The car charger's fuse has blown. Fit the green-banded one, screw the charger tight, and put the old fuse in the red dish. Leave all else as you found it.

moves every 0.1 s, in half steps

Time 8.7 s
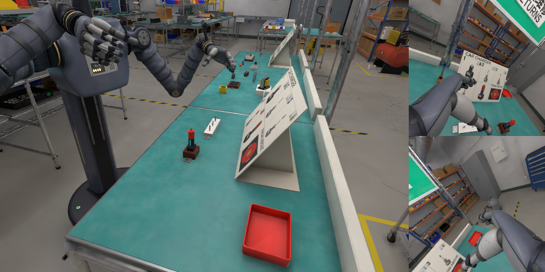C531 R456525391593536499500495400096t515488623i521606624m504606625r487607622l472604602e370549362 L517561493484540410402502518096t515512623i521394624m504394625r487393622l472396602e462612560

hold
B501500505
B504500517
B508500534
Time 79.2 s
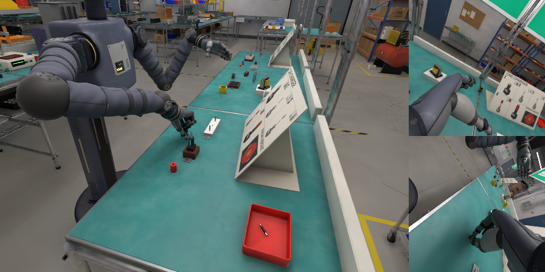C531 R486616443532595502520491597000t515537625i516555626m506544574r490540566l478539559e422546358 L519561544521540411403502478096t515512623i521394624m504394625r487393622l472396602e443612584

R502460494500504500500t501508497i501492497m500500497r500500497l501501498
R504432486500512500500t501509497
R506412476500520500500m500500497r500500497l501501497
R509402465500524500500m500500497r500500497
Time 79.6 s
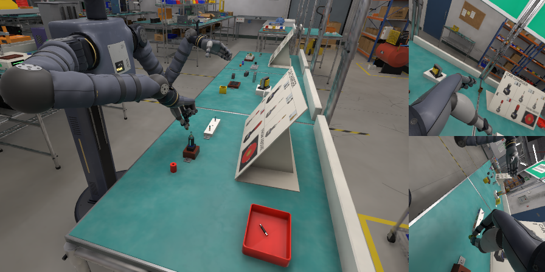C531 R487601439533595499530491595000t515538624i516555626m506544571r490540563l479540556e417542356 L519561544521539411403502478096t515512623i521394624m504394625r487393622l472396602e443612584

R513406451500526500500m500500497l500500498e453468488
R518434427500528500500m500500497r500500497l500500498e449480491
R522468409500528500500e447496492
R519500421500522500500i501492497m500500497r500501498l500501498
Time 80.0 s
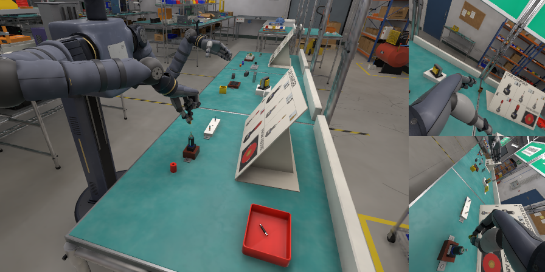C531 R491589422532594492549491587000t515538624i516555626m506544568r490540560l479540554e406538354 L519561544521539411403502478096t515512623i521394624m504394625r487393622l472396602e443612584

R514516447500516500500
R507514475
R501506492i501492498r499501499
R500500500498500499500
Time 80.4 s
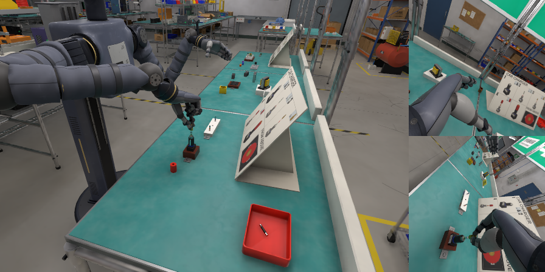C531 R492591418531595491553491584000t515538624i516555626m506544566r490541559l479541553e403539353 L519561544521540411403502478096t515512623i521394624m504394625r487393622l472396602e443612584

hold
hold
R500504500
R497510501
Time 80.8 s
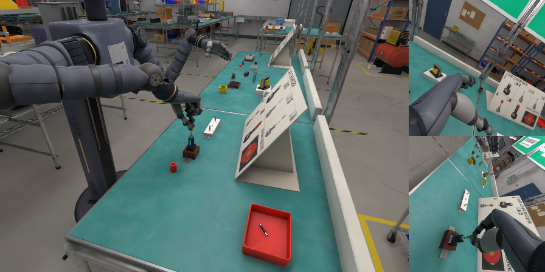C531 R492592417531594490553491584000t515538624i516554626m506544566r490541558l478541553e403539353 L519561544521540411403502478096t515512623i521394624m504394625r487393622l472396602e443612584

R497510501
R500506500
hold
R502502501
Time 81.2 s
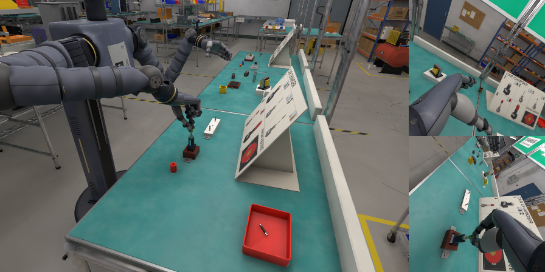C531 R492593418531594490553491584000t515538624i516554626m506544566r490541558l478541553e403540353 L519561544521540411403502478096t515512623i521394624m504394625r487393622l472396602e443612584

R502504501
R500506500
hold
hold
hold
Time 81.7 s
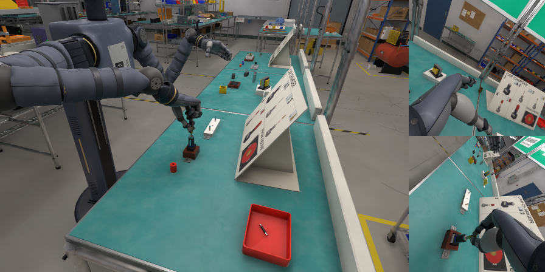C531 R492594418531594490553491584000t515538624i516554626m506544566r490541558l478541553e403540353 L519561544521540411403502478096t515512623i521394624m504394625r487393622l472396602e443612584

R500504500
R500508500t500505499i501494498
Rt500502499i500498499
Rt500499500i500501500
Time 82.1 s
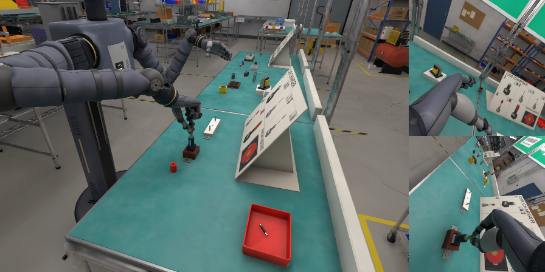C531 R492595418531594490553491584000t515537625i516554626m506544566r490541558l478541553e403540353 L519561544521540411403502478096t515512623i521394624m504394625r487393622l472396602e443612584

Rt500498500i499503500
Rt500497500i499503500
Rt500496500i499504500
Rt500495500i499507500m500499503r500499503l500500502
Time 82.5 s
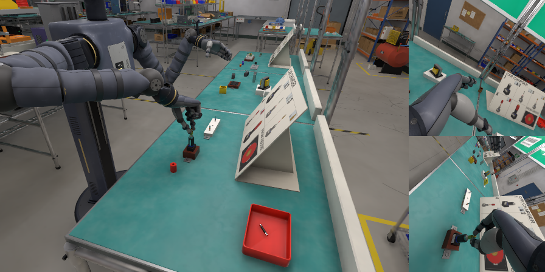C531 R492595418531594490553491584001t515534624i516557626m506544566r490541558l478541553e403540353 L519561544521540411403502478096t515512623i521394624m504394625r487393622l472396602e443612584

Rt500498500i499505500m500500505r501498503l500500503
Rr500499506l500499503
Rm500501504r500500504l500500503
R500498500i500500499m500500502r500501503
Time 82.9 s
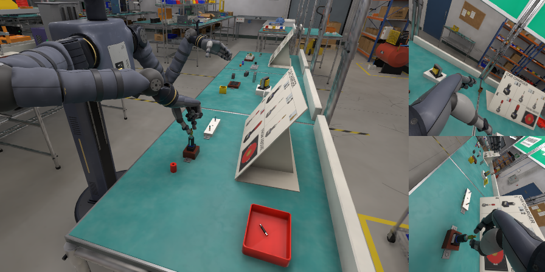C531 R492595418531594490553491584006t515532624i515562626m506544571r490540564l478540556e403540353 L519561544521540411403502478096t515512623i521394624m504394625r487393622l472396602e443612584

R500486500m500500502r500500502l500500502
R500474500m500500502r500500502
R500470500m500500502
R498472499
